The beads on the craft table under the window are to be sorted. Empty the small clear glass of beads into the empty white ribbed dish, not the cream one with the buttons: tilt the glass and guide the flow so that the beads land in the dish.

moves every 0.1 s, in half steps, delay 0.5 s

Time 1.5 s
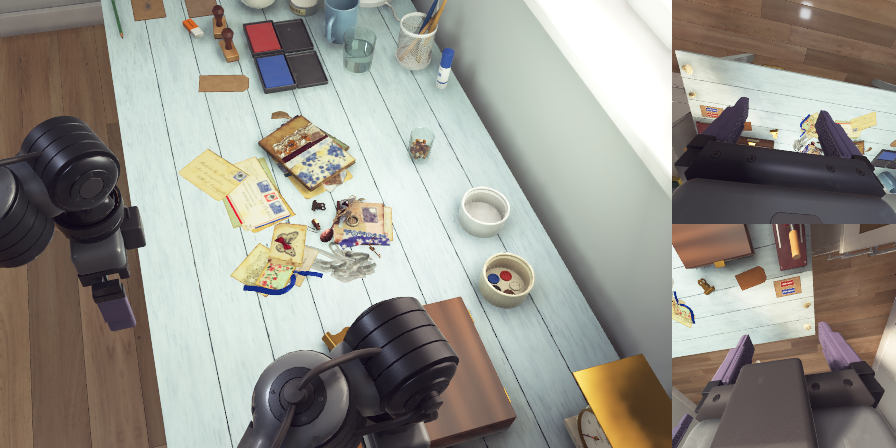C553 R517668306500600500528500404094e466628235 L443672354500600500472500596094e364629313

hold
B499502497
B498508490
B496515480
B493523470
B491531461
B490538453
B489543445
B488548438
B487553432
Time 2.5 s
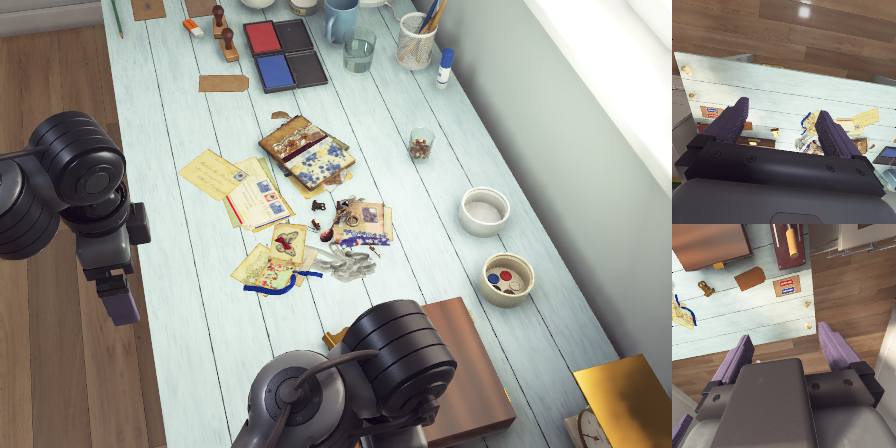C553 R515668304500600500521500402094e461628237 L445672358500600500479500598094e363629321

B487557428
B487559425
B486561422
B486562421
B486561422
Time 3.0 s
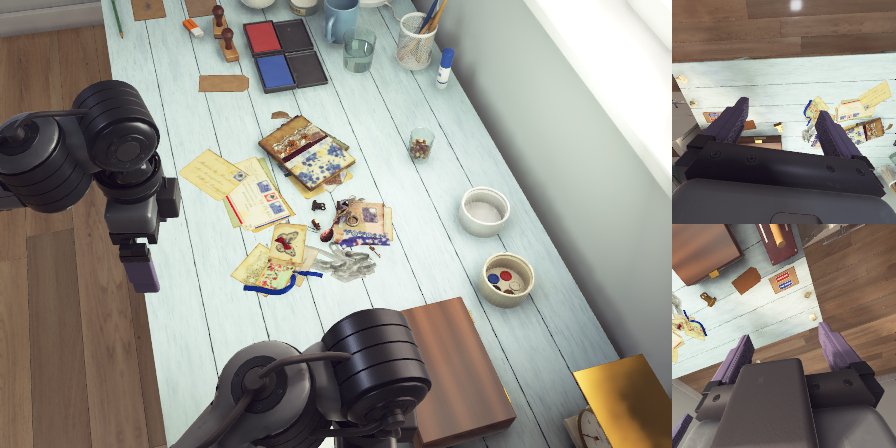C553 R510668303500600500501500400094e442628249 L453672370500600500499500600094e366629353

B486560423
B486558426
B487554431
B488550436
B489545442
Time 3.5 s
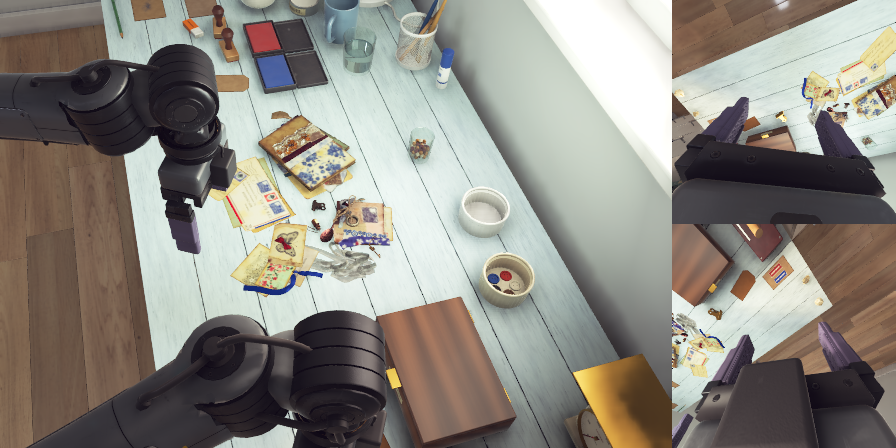C553 R504668303500600500471500404094e422628271 L469672384500600500529500596094e380629393

B490539449
B491533457
B493526466
B495519475
B496511485
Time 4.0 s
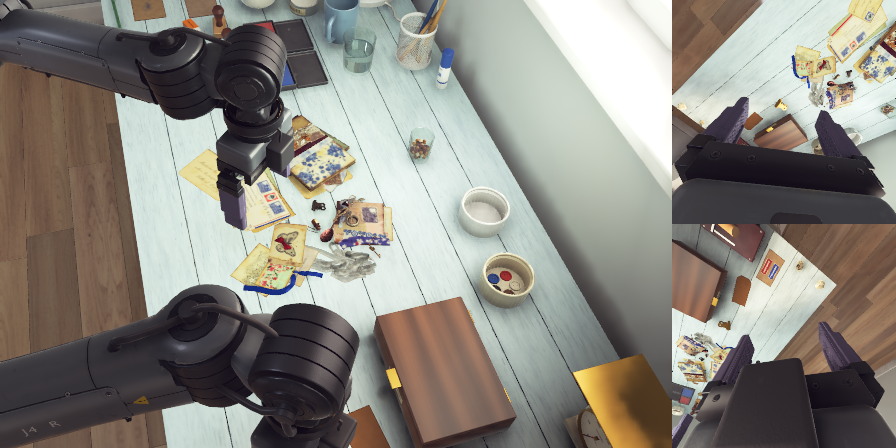C553 R498668304500600500447500415094e411628295 L485672391500600500553500585094e402629423

hold
hold
hold
hold
hold
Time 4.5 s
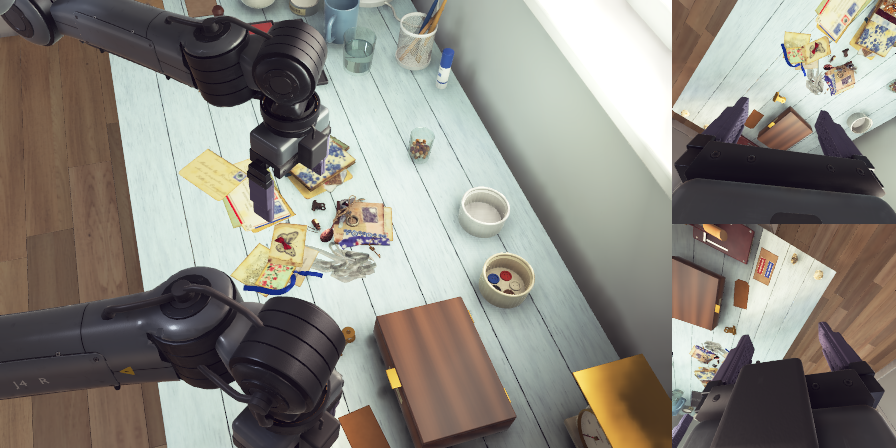C553 R495668305500600500437500422094e408628306 L493672393500600500563500578094e414629434

R500504500 L500504500
R500516500e500516500 L500516500e500516500
R500532500e500534500 L500532500e500534500
R498546500e500544500 L500544500e500542500
R500550500e500542502 L500550500e498542498
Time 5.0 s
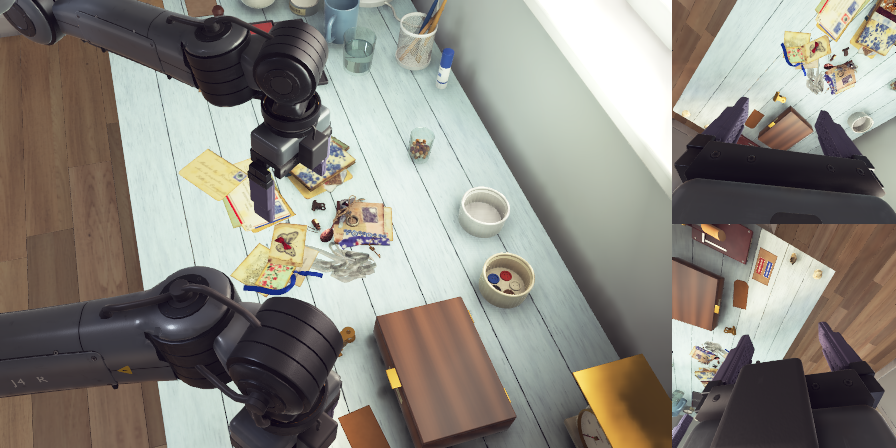C553 R495668305500600500437500422094e408628306 L493672393500600500563500578094e414629434

R500548500e500542502 L500548500e498540498
R500544500e498542502 L500544500e498540500
R500542500e500542502 L500540500e500540500
R500538500e500540500 L500538500e500540500
R500536500e500540498 L500538500e500540500
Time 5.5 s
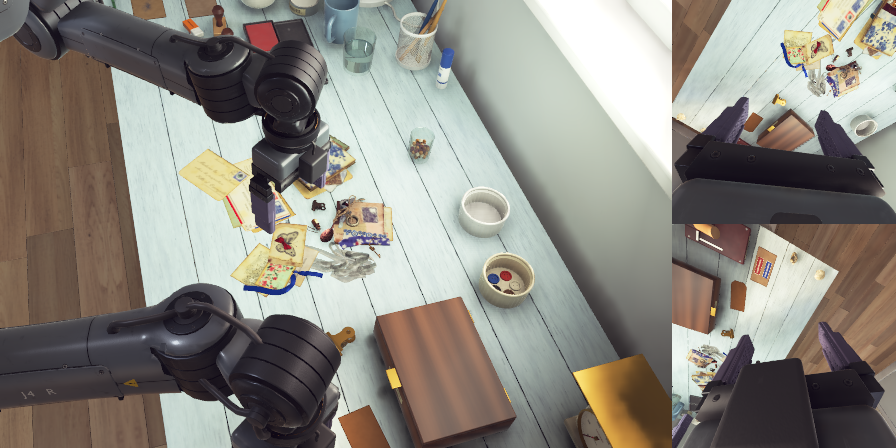C553 R495678305500600500437500422094e408636306 L493682393500600500563500578094e413638434

R500536500e500540498 L500536500e500540500
R500530500e502540496 L500528500e504540502
R500514500e502524496 L500514500e504526504
hold
hold
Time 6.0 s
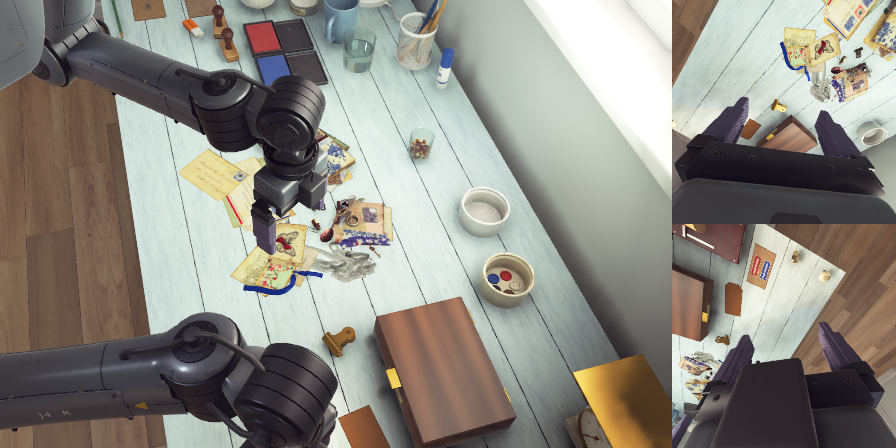C553 R495689305500600500437500422094e408648307 L493694393500600500563500578094e413649434

hold
hold
L505502509502504498500
L510504519503510494500
L520508536507516489500
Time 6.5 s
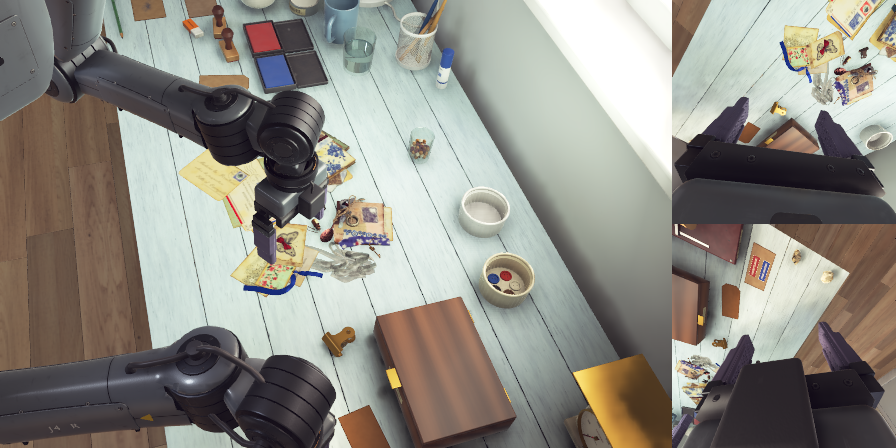C553 R495693305500600500437500422094e408653306 L493697393500600500563500578094e414654434

L529512553512524483500
L541516575516534478500
L547520589521542474500
L552522598525546472500
L554522602529548473500
L550522600533548475500
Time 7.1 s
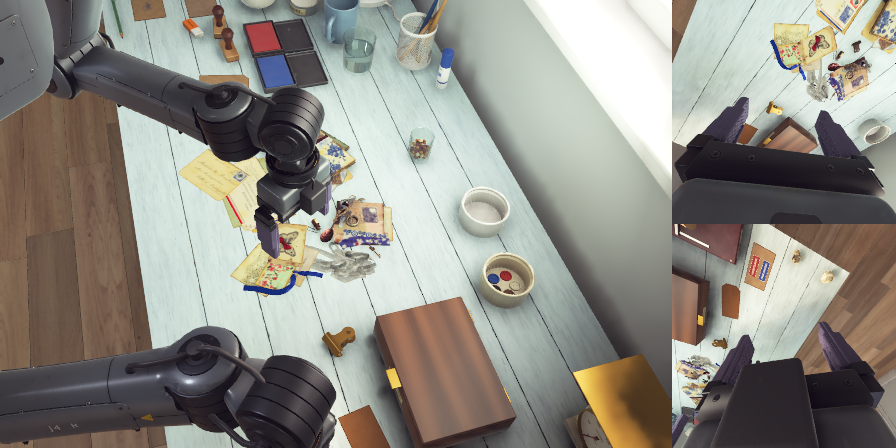C553 R495693305500600500437500422094e408653306 L496699399506600504570493571094e412652438

L550522600537548476500e536434622
L548522597538546478500e554430620
L545524591540544482500
L543526587544542484500
L542526583546542487500
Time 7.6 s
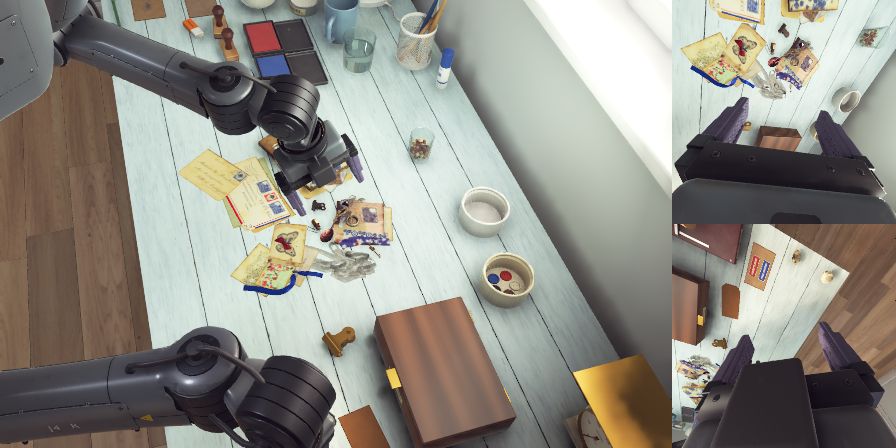C553 R495693305500600500437500422094e408653306 L510704424534592518586462533094e409643453

L540528579547540489500
L539530574549536491500
L537532566551534493500
L536534560553534495500
L535538554554532500500
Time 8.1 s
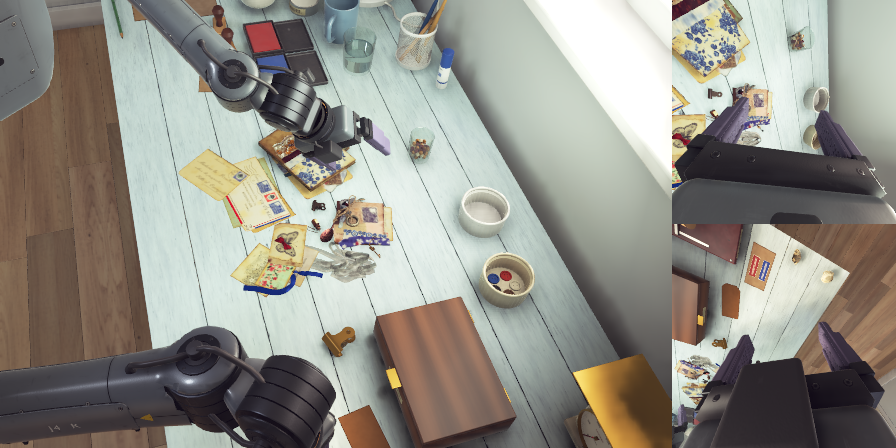C553 R495693305500600500437500422094e408653306 L522711450559575530580445477094e425628477

L533540546552528501500
L529538533548524505500
L524534523542520506500
L517526514527514507500
L509516507516508506500
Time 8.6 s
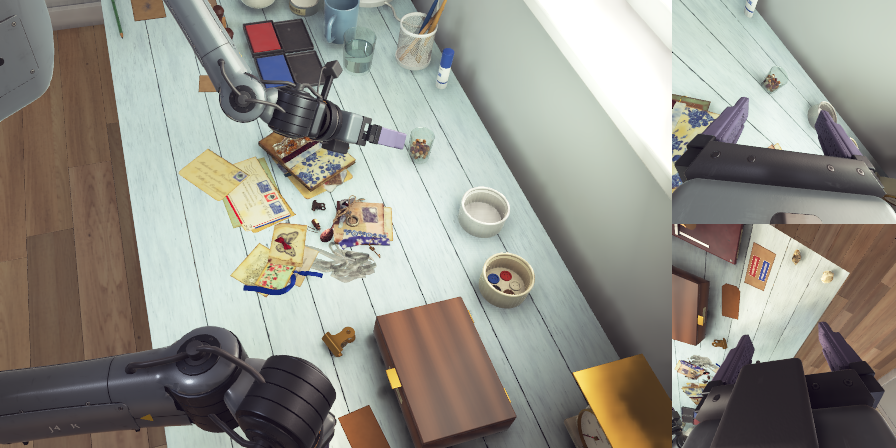C553 R495693305500600500437500422094e408653306 L533720469576553537560465428094e440631477

L504508502508502503500
hold
hold
hold
L506504505500500500481
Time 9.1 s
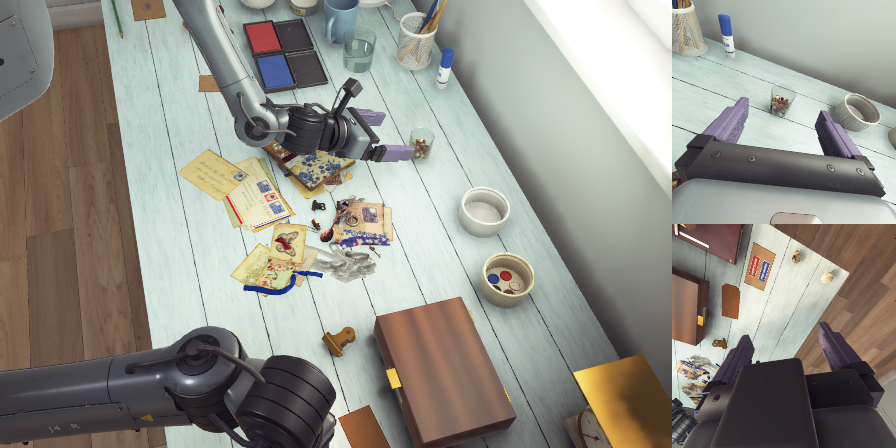C553 R495693305500600500437500422094e408653306 L540729476581542540545498411094e448638471

L513510507
L525520513
L534530518
L542536522
L546538523
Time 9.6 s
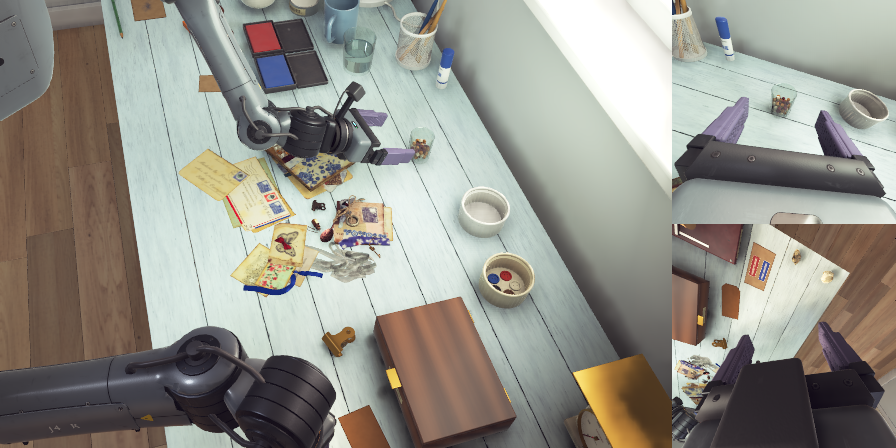C553 R495693305500600500437500422094e408653306 L540730476581542540545500410094e448639470

L542532520
L534524518
L525516513
L517510508
hold
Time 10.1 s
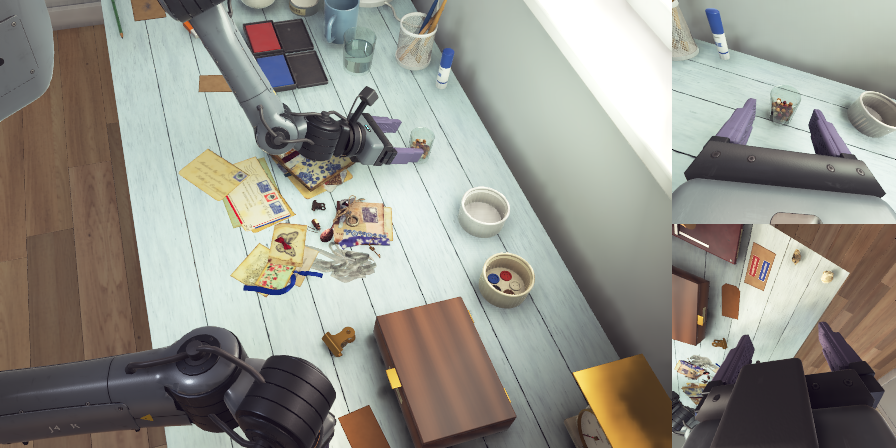C553 R495693305500600500437500422094e408653306 L549737481581542540544500410075e456645462

hold
hold
hold
L502500500500500500494
hold
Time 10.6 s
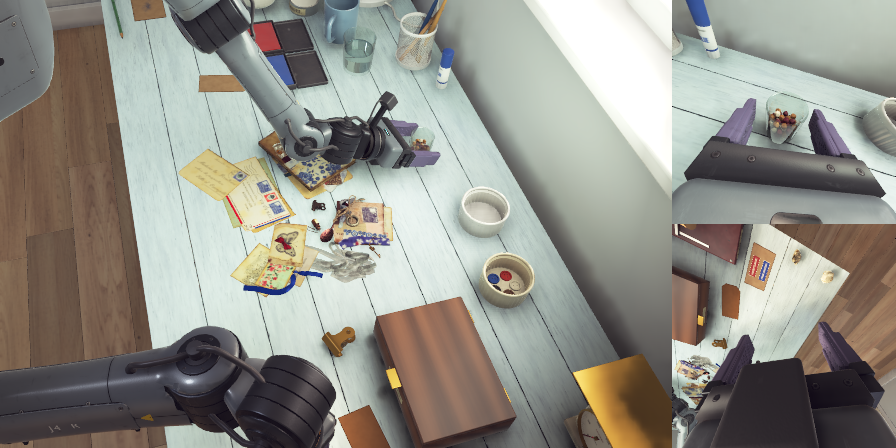C553 R495693305500600500437500422094e408653306 L557742484581542540544500410075e462649455

L500500500
hold
L500500500500500500494
L500500500
L500500500500500500494
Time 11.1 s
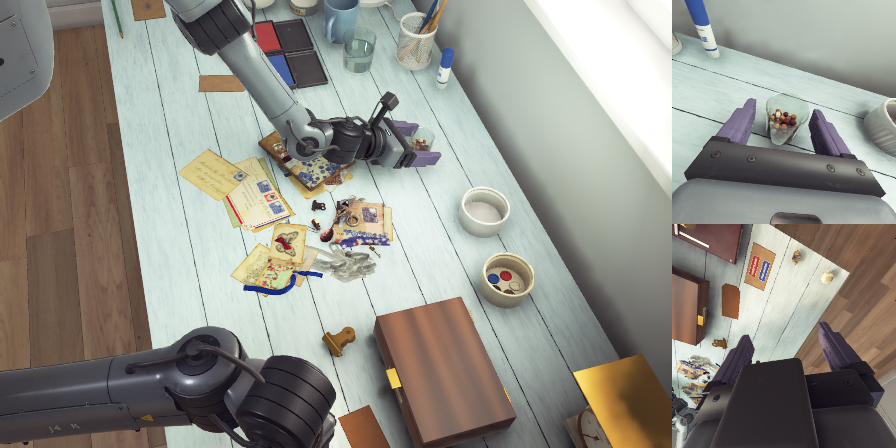C553 R495693305500600500437500422094e408653306 L557742485581542540544500410074e462649455

hold
L500500500500500500494
hold
L500500500500500500494
hold
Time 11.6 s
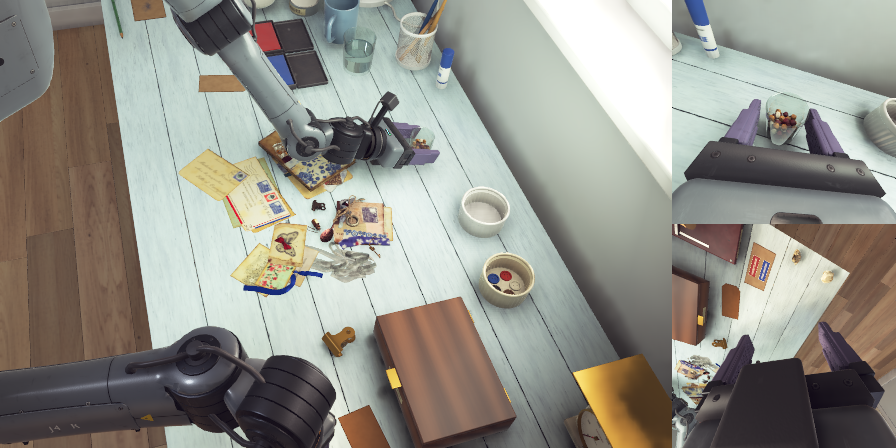C553 R495693305500600500437500422094e408653306 L557742485581542540544500410057e462649455

L500498500
L500490500
L502478498500500500494
L509462489
L519448476
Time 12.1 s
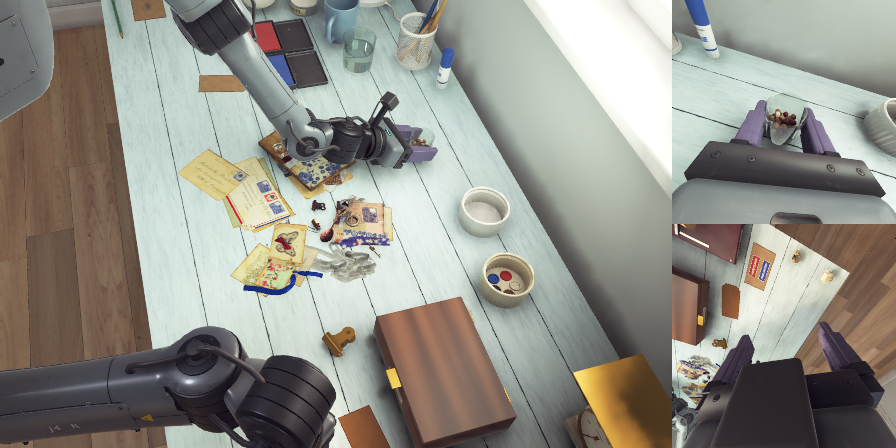C553 R495693305500600500437500422094e408653306 L557742485581542540544500410049e462649455

L533444455494502495500
L543448436487502489500
L550460425474496481500
L552474423462492478500
L548484425458490478500
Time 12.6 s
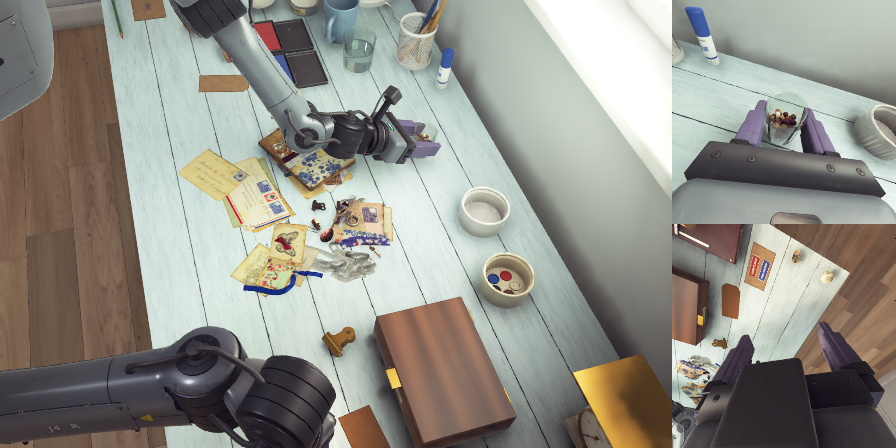C553 R495693305500600500437500422094e408653306 L559734482581542540545500410049e460643463

L545490430456488477500
L545496430454488479500
L547500431454488479500
L545504430458488482500
L543508430461490484500
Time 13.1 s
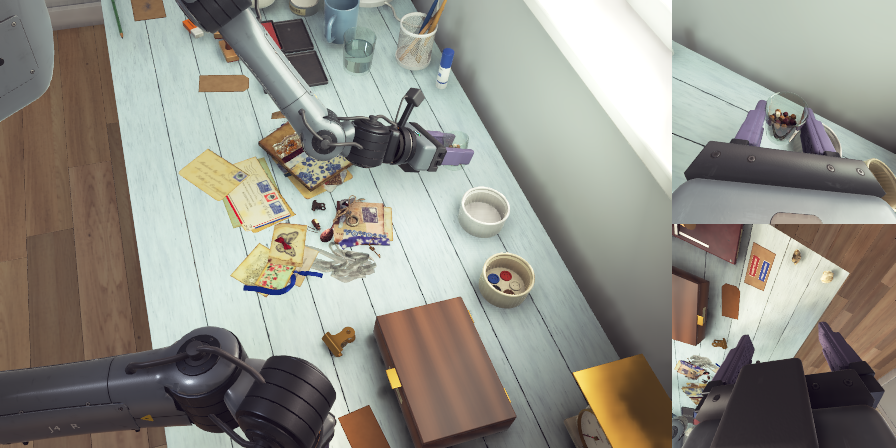C553 R495693305500600500437500422094e408653306 L572725462586538533546469417048e462645460

L539512438469494489500
L533512451479496492500
L524508466488496495500
L514506477
L505504490498500500500
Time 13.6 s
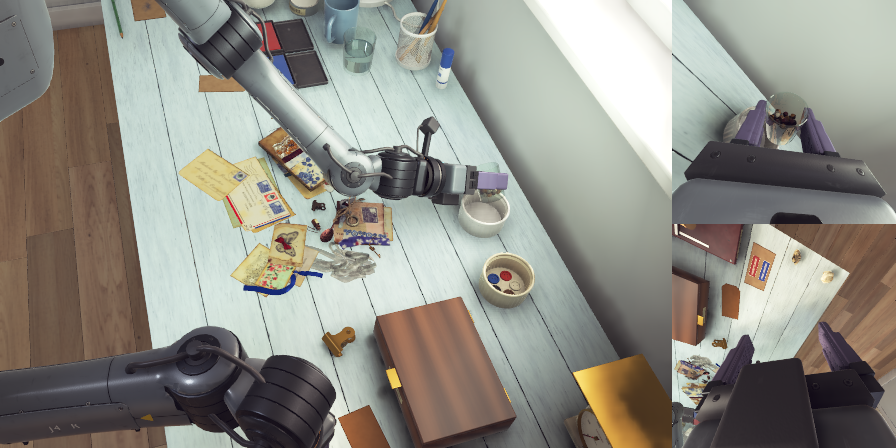C553 R495693305500600500437500422094e408653306 L584725443589535528545431444048e467654443

hold
hold
hold
hold
hold
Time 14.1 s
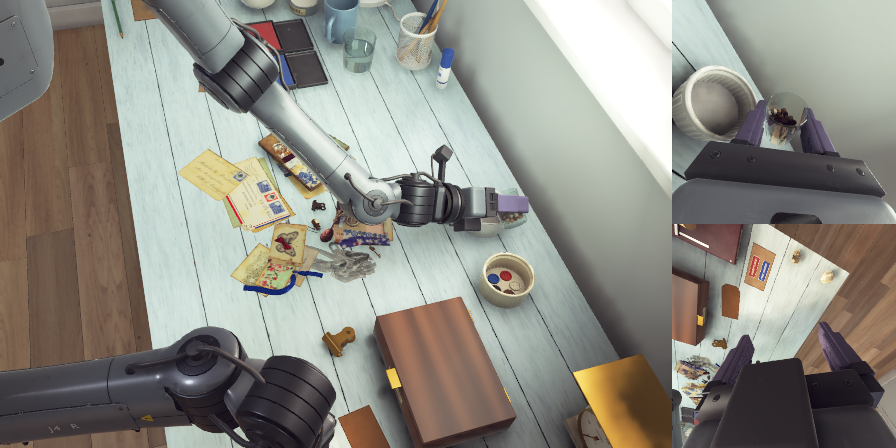C553 R495693305500600500437500422094e408653306 L590728434590534526543423453048e472656433

L502500500496498498500
L502498500490496497500
L500498502481492494500
L500500504471490491500
L502500504465488490500
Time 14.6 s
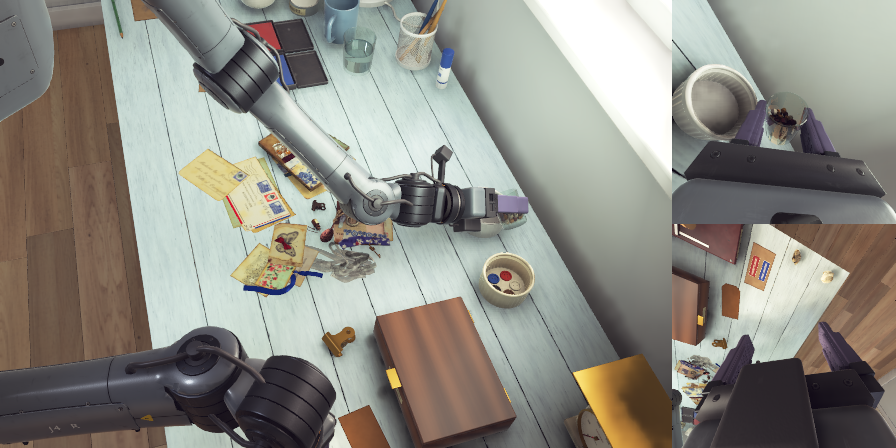C553 R495693305500600500437500422094e408653306 L590728434590534526543423453049e472656433

L501500506463486490500
L502502504463486488500
L500502504465486488500
L499500506469488491500
L499500506471490493500
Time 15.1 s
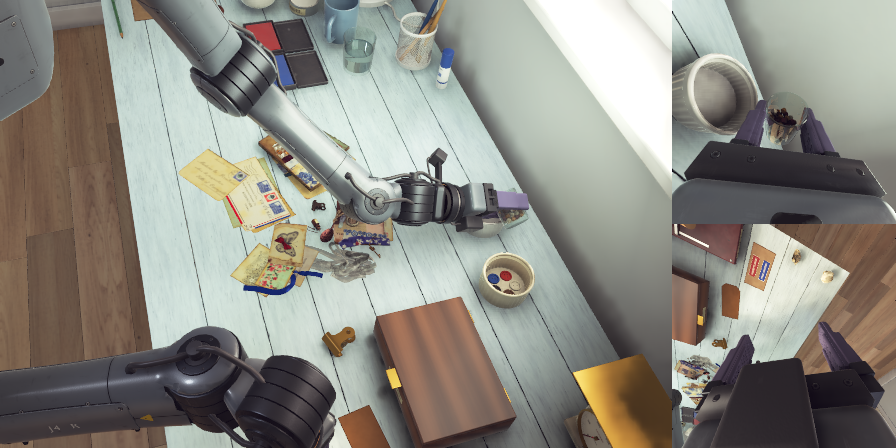C553 R495693305500600500437500422094e408653306 L590728435590534526541412474048e471657432

L499498506475490493500
L500498504479490494500
L500498504481492494500
L500498504481494494500
L499498506481494494500
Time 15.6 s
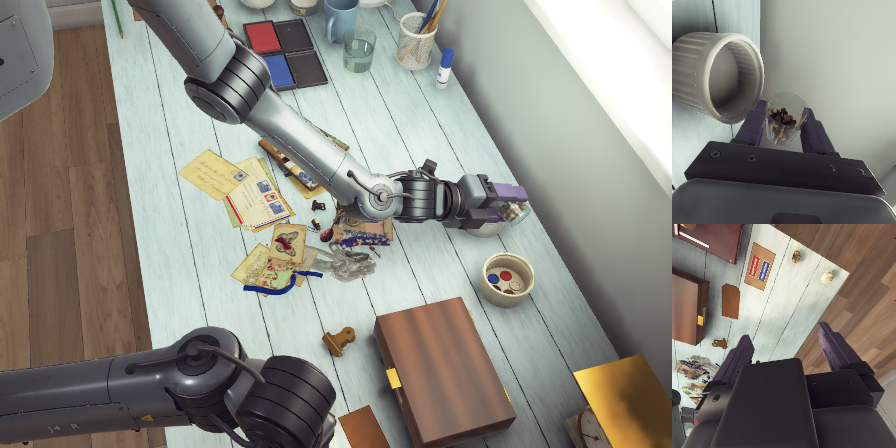C553 R495693305500600500437500422094e408653306 L590728436590534526533406509048e469658430

L499498506483492494500
L500498504483492494500
L500498502481494494500
L500500504483494494500
L497500506483492494500
